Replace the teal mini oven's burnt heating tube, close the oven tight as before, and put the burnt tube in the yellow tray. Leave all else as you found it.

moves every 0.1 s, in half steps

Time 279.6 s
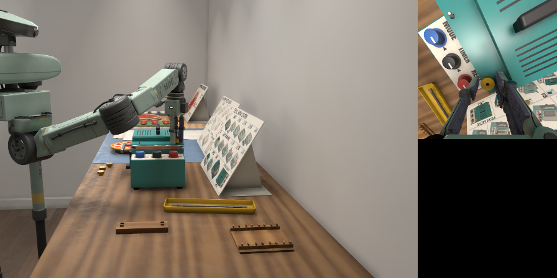C511 R474575620500600500522500598034e440543542

R500500502500370500500
R502498500500390500480e504508501
R500500500500468500500
R500500500500558500500
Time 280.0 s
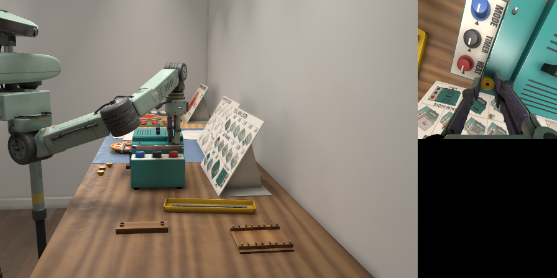C511 R474575620500600500457500590025e440544542

R500500500500610500500
R500500500500618500500
R500500500500618500500
R500500500500618500500
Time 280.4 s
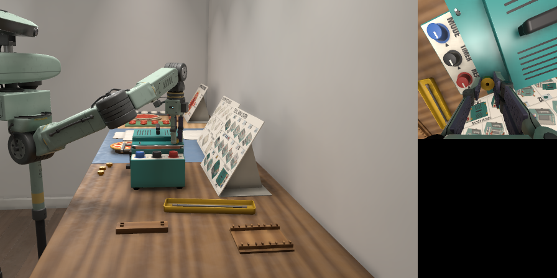C511 R474575620500600500534500594024e437538541

R500500500500620500500
R500500500500620500500e489484498
R500500500500622500500e494492499
R500500500500620500500e502504500
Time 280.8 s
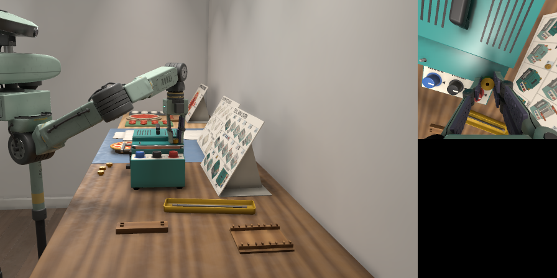C511 R474575620500600500593500536024e435533541

R500500500500618500500e498498498
R500500500500620500500e502504500
R498500500500618500500e498498498
R498500500500618500500e502504498
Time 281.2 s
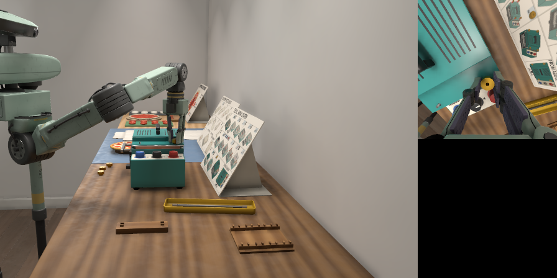C511 R474575621500600500589500455024e435533541

R498500500500620500500e498496498
R498500500500622500500e502504498
R498500500500620500500e498498498
R498500500500620500500e502504500
